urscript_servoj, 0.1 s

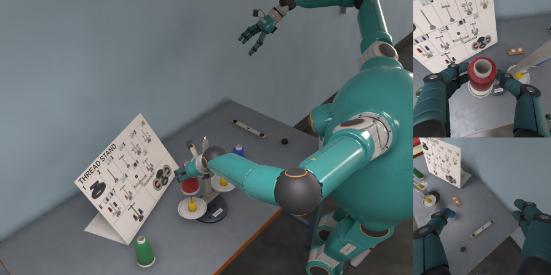R joints 126 96 -107 106 119 -43 80, 541 -293 434, 57 43 -70, 60 -80 0, 114, tips 0 -66 146, 12 65 147, -12 65 146. L joints 77 100 -80 117 -89 26 -85, 507 325 261, 59 -37 -72, -53 -85 -1, 42, tips 0 30 145, 12 -29 147, -12 -29 147. Torso joints 474. Base. Camera 31 1092 1088, 37 -70 -61, -90 -43 -5
servoj([2.2005, 1.6833, -1.8716, 1.8436, 2.0722, -0.7556, 1.3982]) # right
rq_move(24) # right
set_thumb([0.000, -0.066, 0.146]) # right
set_index([0.012, 0.065, 0.147]) # right
set_middle([-0.012, 0.065, 0.146]) # right
servoj([1.3382, 1.7413, -1.3943, 2.0412, -1.5501, 0.4456, -1.4801]) # left
rq_move(170) # left
set_thumb([0.000, 0.030, 0.145]) # left
set_index([0.012, -0.029, 0.147]) # left
set_middle([-0.012, -0.029, 0.147]) # left
set_torso([0.474])
set_base([0.000, 0.000, 0.0000])

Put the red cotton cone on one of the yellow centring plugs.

servoj([2.2012, 1.6840, -1.8716, 1.8449, 2.0709, -0.7560, 1.3996]) # right
set_thumb([0.000, -0.067, 0.146]) # right
set_index([0.012, 0.065, 0.146]) # right
set_middle([-0.012, 0.064, 0.146]) # right
servoj([1.3097, 1.7256, -1.4057, 2.0369, -1.5984, 0.4121, -1.4538]) # left
rq_move(201) # left
set_thumb([0.000, 0.016, 0.141]) # left
set_index([0.012, -0.018, 0.144]) # left
set_middle([-0.012, -0.019, 0.144]) # left
